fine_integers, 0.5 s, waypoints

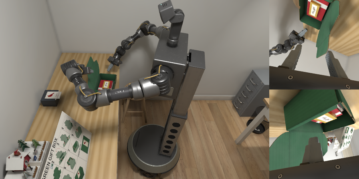R 548 -224 928, 30 80 -53, -94 35 0, 0. L 594 60 1120, -1 -75 -66, 95 19 -23, 57. Base. Camera 69 969 1976, 13 -69 -71, -97 -24 5
54756,-22441,92843,-12596,18155,6974,0,59428,6002,112009,14803,20053,-9169,5707,0,0,0

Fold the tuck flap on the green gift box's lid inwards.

54801,-22547,92772,-12589,18154,6991,8,64924,2930,109159,14007,19229,-10477,5407,3,0,4
